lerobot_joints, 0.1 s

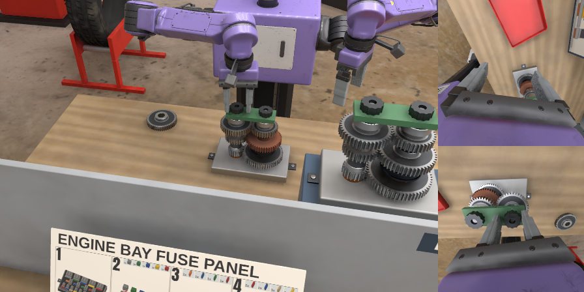R joints 118 21 87 86 -23 -121 -79, 476 -31 992, 0 0 -100, 13 -99 0, 45. L joints 148 51 59 102 -10 -125 -28, 439 241 1046, 0 0 -100, 90 -45 0, 94. Torso joints 597. Base. Camera 1388 95 1662, -74 -14 -66, -18 98 -1
{"right_j1.pos": 117.6, "right_j2.pos": 21.0, "right_j3.pos": 86.7, "right_j4.pos": 86.5, "right_j5.pos": -23.0, "right_j6.pos": -121.4, "right_j7.pos": -79.0, "right_grip.pos": 47, "left_j1.pos": 148.3, "left_j2.pos": 50.6, "left_j3.pos": 59.1, "left_j4.pos": 101.7, "left_j5.pos": -9.6, "left_j6.pos": -124.6, "left_j7.pos": -28.3, "left_grip.pos": 100, "t1.pos": 597.0, "forward.pos": 0.0, "left.pos": 0.0, "turn_left.pos": 0.0}

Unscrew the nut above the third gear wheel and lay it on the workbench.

{"right_j1.pos": 125.0, "right_j2.pos": 20.0, "right_j3.pos": 77.4, "right_j4.pos": 86.4, "right_j5.pos": -20.2, "right_j6.pos": -113.5, "right_j7.pos": -49.5, "right_grip.pos": 47, "left_j1.pos": 148.3, "left_j2.pos": 50.6, "left_j3.pos": 59.1, "left_j4.pos": 101.7, "left_j5.pos": -9.5, "left_j6.pos": -124.6, "left_j7.pos": -28.3, "left_grip.pos": 100, "t1.pos": 596.6, "forward.pos": 0.0, "left.pos": 0.0, "turn_left.pos": 0.0}
